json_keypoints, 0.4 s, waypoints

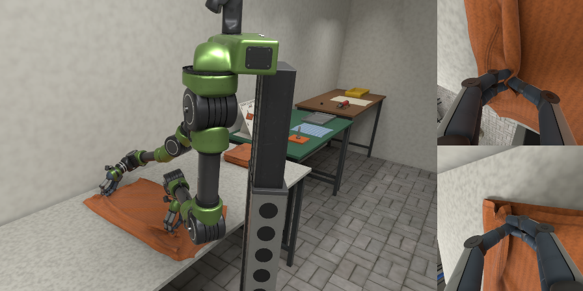R 647 -362 832, 48 31 -82, -37 -77 -51, 0, tips 0 -1 140, 12 1 142, -12 6 144. L 245 -80 838, 22 31 -93, -54 -75 -38, 0, tips 0 5 140, 12 -7 144, -12 -8 143. Base. Camera 36 1041 1670, 2 -93 -36, -100 -4 3
{"right": {"points": [589.2, -399.1, 930.7, 650.3, -354.3, 837.1, 642.8, -369.8, 826.9], "thumb": [0.0, -0.6, 139.7], "index": [11.5, 1.2, 142.4], "middle": [-11.5, 6.5, 143.9]}, "left": {"points": [219.1, -117.0, 949.1, 239.9, -87.4, 834.2, 250.6, -72.3, 841.8], "thumb": [0.0, 5.0, 140.0], "index": [11.5, -7.3, 143.7], "middle": [-11.5, -7.8, 143.3]}, "base": [0.0, 0.0, 0.000]}

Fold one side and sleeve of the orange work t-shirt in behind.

{"right": {"points": [588.4, -400.3, 931.3, 649.6, -355.6, 837.7, 642.1, -371.1, 827.5], "thumb": [0.0, -3.6, 140.7], "index": [11.5, 5.2, 143.5], "middle": [-11.5, 4.4, 143.0]}, "left": {"points": [218.8, -117.6, 949.0, 239.3, -88.0, 834.0, 250.0, -72.9, 841.6], "thumb": [0.0, -7.0, 134.0], "index": [11.5, 4.6, 138.8], "middle": [-11.5, 3.1, 139.3]}}
